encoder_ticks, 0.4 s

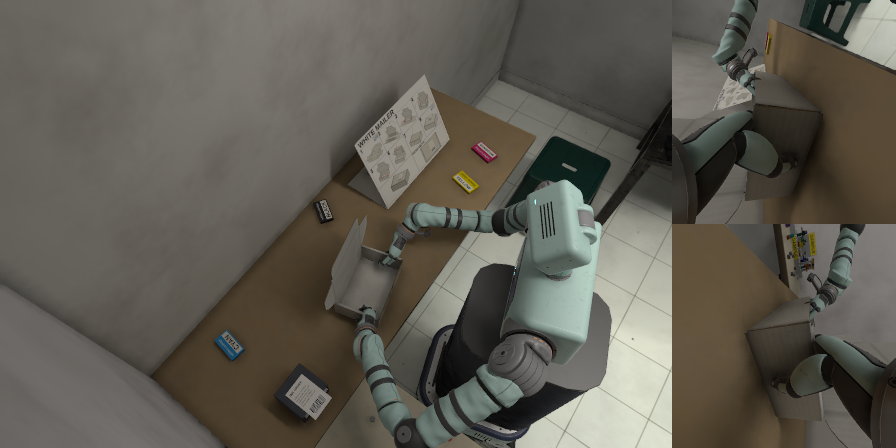R joints 15 18 -13 99 78 -73 -65, 470 -111 27, 52 16 -84, -3 99 17, 10, tips 12 35 104, 17 58 104, 4 57 104. L joints 42 53 -64 98 90 -23 -64, 476 119 25, 53 -17 -83, 8 99 -15, 5, tips 11 -30 104, 17 -48 104, 4 -48 105. Torso joints 285. Base. Camera 260 634 1542, 24 -46 -86, -93 -36 -6
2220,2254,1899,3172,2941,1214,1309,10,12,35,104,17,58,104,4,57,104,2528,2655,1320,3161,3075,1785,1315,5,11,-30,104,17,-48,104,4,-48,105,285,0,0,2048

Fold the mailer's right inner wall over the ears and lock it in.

2215,2213,1874,3208,2756,1184,1406,0,14,47,100,18,57,104,4,57,104,2522,2649,1321,3154,3060,1795,1305,0,13,-43,100,17,-43,102,4,-44,103,284,0,0,2048
